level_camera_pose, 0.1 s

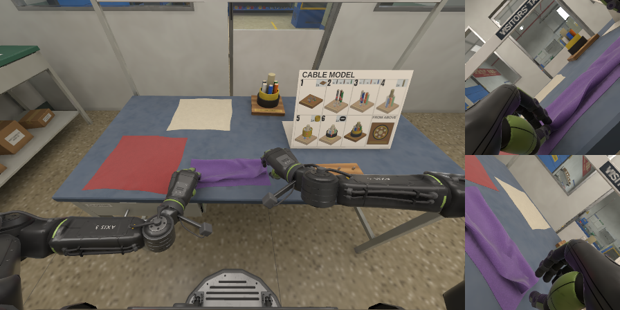R 122 454 345, -1 92 40, -41 -36 83, 21, tips 15 29 125, 21 65 125, 4 65 125, -13 65 121, -27 67 110. L -128 500 328, 1 78 63, -21 61 -76, 0, tips 16 -46 121, 22 -57 126, 4 -54 124, -13 -51 122, -28 -53 109. Base. Head 0 48. Camera 1321, 0 74 67, 100 0 0
R531613336499592540459464583021t500500500i500500500m500500500r500500500l500500500 L468625332501578563479561424000t500500500i500500500m500500500r500500500l500500500 B500500500 E500500

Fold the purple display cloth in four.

R530613336500592538459465585023t500498500i500502500m500501500r500501500l500502500 Lt501486494i498512495m501503499
